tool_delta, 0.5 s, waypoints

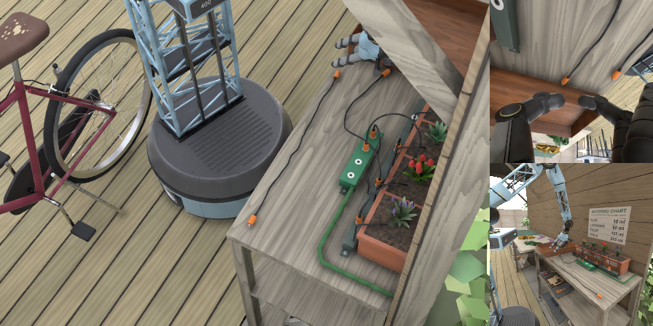R 289 1391 1263, 12 94 33, -97 3 26, 21, tips 0 -23 158, 30 125 157, 0 21 160, -30 124 157. Camera 1506, -7 83 55, 100 8 0

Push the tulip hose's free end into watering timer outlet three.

R477478576485504516501t500500500i500500500m500500500r500500500
